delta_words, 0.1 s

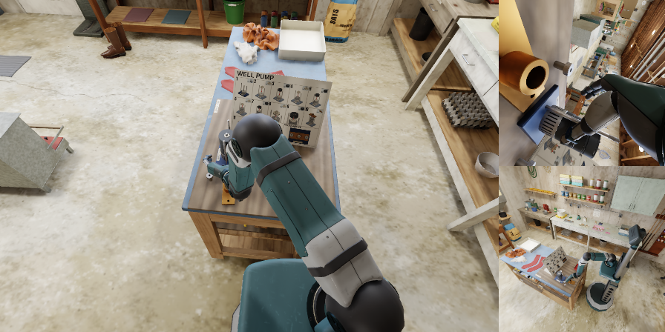R -112 827 584, 15 46 87, -99 1 16, 89, tips 15 -5 125, 21 99 126, 4 99 125. Base. Head 6 56. Camera 925, 0 83 56, 100 0 0

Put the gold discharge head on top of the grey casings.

R right 1 up 4 near 28 tipnear 9 cw 4 tipleft 6 close 1t500500500i500500500m500499500 E500500
